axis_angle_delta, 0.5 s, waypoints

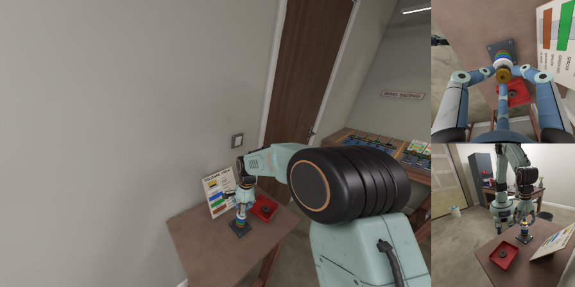R 509 50 130, 1 0 -100, 96 -27 1, 33, tips 0 -24 146, 22 12 146, -21 12 146. Base. Camera 64 204 702, 89 -6 -45, -7 -100 0

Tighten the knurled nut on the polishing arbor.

position: 0.0 0.1 -0.1; rotation: 0.00 0.00 1.00 62.3; gripper: 3.3; thumb: 0.0 0.0 0.0; index: -0.1 0.0 0.0; middle: 0.0 0.0 0.0
base: 0.0 0.0 0.0
